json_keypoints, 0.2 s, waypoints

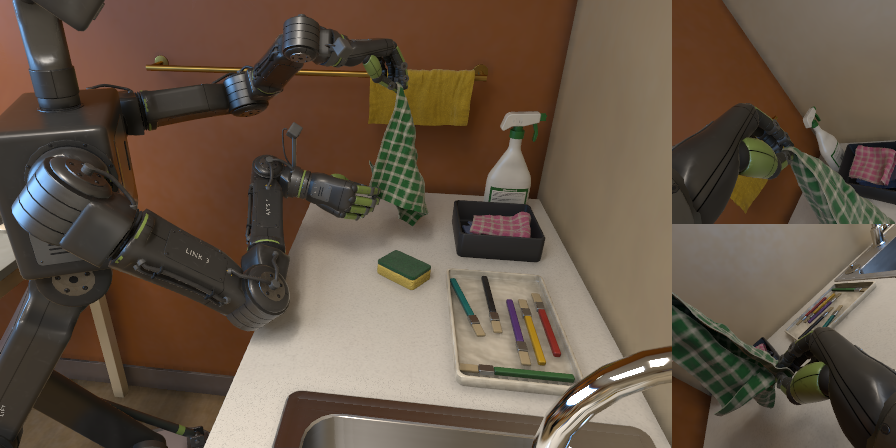R 574 -8 1057, 91 28 -30, 29 -96 -1, 0, tips 16 46 121, 21 57 125, 4 57 123, -12 55 122, -27 57 109. L 632 19 1267, 58 4 -81, -80 -17 -58, 0, tips 15 -44 123, 21 -56 125, 5 -46 123, -13 -48 121, -27 -49 109. Base. Camera 205 -915 1483, 27 85 -46, 95 -30 0
{"right": {"points": [464.3, -40.9, 1092.8, 570.9, 2.0, 1056.9, 576.7, -17.2, 1056.8], "thumb": [15.5, 45.8, 121.0], "index": [21.2, 57.1, 124.6], "middle": [4.0, 56.7, 123.5], "ring": [-12.5, 54.7, 121.6], "little": [-27.1, 56.7, 109.4]}, "left": {"points": [561.8, 14.5, 1364.3, 623.7, 17.5, 1261.1, 639.7, 21.0, 1272.7], "thumb": [15.2, -44.2, 122.7], "index": [20.6, -55.9, 125.2], "middle": [4.8, -46.1, 123.4], "ring": [-12.5, -47.6, 121.1], "little": [-27.2, -49.2, 108.9]}, "base": [0.0, 0.0, 0.000]}

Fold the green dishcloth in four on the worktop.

{"right": {"points": [464.4, -40.8, 1092.8, 571.0, 2.0, 1056.8, 576.8, -17.1, 1056.7], "thumb": [17.6, 57.6, 116.0], "index": [20.5, 46.0, 120.6], "middle": [4.0, 53.9, 122.7], "ring": [-12.5, 54.3, 121.5], "little": [-27.1, 56.3, 109.3]}, "left": {"points": [561.8, 14.9, 1364.3, 623.8, 17.6, 1261.1, 639.7, 21.1, 1272.7], "thumb": [17.3, -61.8, 114.5], "index": [19.9, -44.0, 120.4], "middle": [5.0, -43.4, 121.9], "little": [-27.3, -49.1, 108.9]}, "base": [-0.1, -0.1, 0.000]}
